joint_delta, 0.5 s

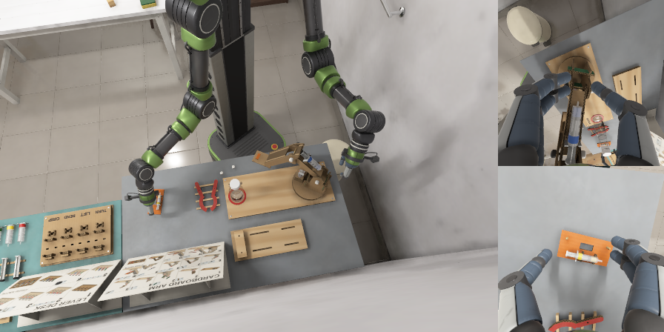R joints 79 5 82 25 -59 110, 185 -697 874, -19 -20 -96, -92 38 10, 88, tips 0 -53 145, 12 52 147, -12 52 147. L joints -18 28 81 27 -74 142, 645 -23 1065, 3 -6 -100, 55 -84 7, 30, tips 0 24 145, 12 -23 146, -12 -23 146. Torso joints 780. Base. Camera 721 -547 2096, -29 23 -93, 64 77 -1

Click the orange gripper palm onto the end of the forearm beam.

R530496495546513694500t500500500i500500500m500500500 L500500500500500500501t500501500i500500500m500500500 B500500500
